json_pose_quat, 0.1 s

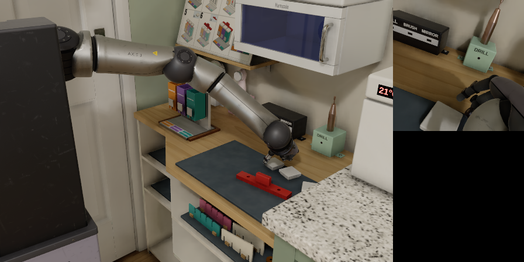R -88 -698 784, 53 -3 -85, -5 -100 0, 39, tips 13 4 104, 13 75 105, 5 36 62, -8 34 55. Base. Camera -837 43 1365, 77 -48 -43, -53 -85 -1
{"arm": {"position": [-0.088, -0.698, 0.784], "rotation": [0.006, 0.961, -0.024, 0.274], "gripper": 0.039, "thumb": [0.013, 0.004, 0.104], "index": [0.013, 0.075, 0.105], "middle": [0.005, 0.036, 0.062], "ring": [-0.008, 0.034, 0.055]}, "base": [0.000, 0.000, 0.000]}

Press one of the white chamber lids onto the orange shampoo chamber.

{"arm": {"position": [-0.087, -0.698, 0.781], "index": [0.013, 0.076, 0.105]}}
